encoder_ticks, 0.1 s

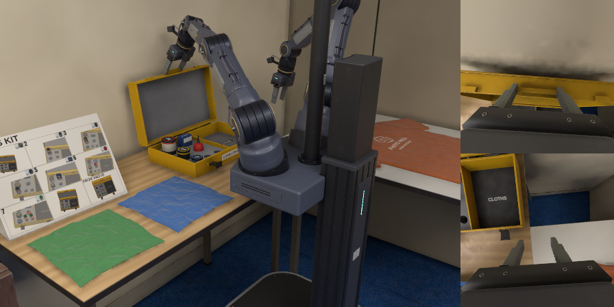R joints 56 5 31 120 -24 37 -12, 365 -375 208, 22 1 -97, 2 -100 0, 55. L joints -35 71 -8 23 -27 70 34, 709 -91 334, 53 1 -85, 2 -100 0, 80. Torso joints 529. Base. Camera -753 1290 778, 59 -71 -38, -77 -64 0
2685,2104,2401,3417,1776,2469,1913,55,1653,2856,1956,2305,1743,2843,2435,80,529,0,0,2048

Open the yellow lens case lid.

2685,2104,2401,3418,1776,2469,1912,55,1643,2828,1950,2360,1738,2821,2452,74,528,0,0,2048
